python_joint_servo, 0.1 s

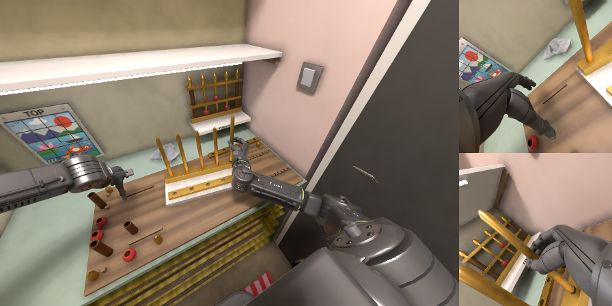R joints 20 45 -39 113 -40 -70 172, 589 -292 189, 98 18 -1, 18 -98 0, 11, tips 13 27 104, 19 51 105, 5 50 105, -9 36 47, -18 35 42. L joints 107 36 -122 102 59 -53 82, 584 140 145, 0 0 -100, -100 0 0, 81, tips 13 11 103, 20 -89 104, 5 -90 105, -8 -34 56, -18 -33 50. Torso joints 734. Base. Camera 128 -39 591, 66 -34 -67, -46 -89 0
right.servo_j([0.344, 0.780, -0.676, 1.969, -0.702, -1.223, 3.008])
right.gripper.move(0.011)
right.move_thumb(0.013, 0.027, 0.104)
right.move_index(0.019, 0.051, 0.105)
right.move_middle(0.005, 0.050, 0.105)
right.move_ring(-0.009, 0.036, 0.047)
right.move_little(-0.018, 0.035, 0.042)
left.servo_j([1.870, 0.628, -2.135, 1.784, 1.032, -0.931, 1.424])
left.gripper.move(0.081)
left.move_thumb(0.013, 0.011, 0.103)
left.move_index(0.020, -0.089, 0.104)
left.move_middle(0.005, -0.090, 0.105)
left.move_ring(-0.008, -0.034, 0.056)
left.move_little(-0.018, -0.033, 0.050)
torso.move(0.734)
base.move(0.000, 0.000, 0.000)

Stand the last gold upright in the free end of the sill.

right.servo_j([0.344, 0.779, -0.677, 1.961, -0.705, -1.218, 3.013])
right.gripper.move(0.000)
right.move_thumb(0.014, 0.040, 0.100)
right.move_index(0.019, 0.045, 0.103)
right.move_middle(0.004, 0.045, 0.102)
left.move_thumb(0.013, 0.010, 0.103)
left.move_little(-0.018, -0.033, 0.051)
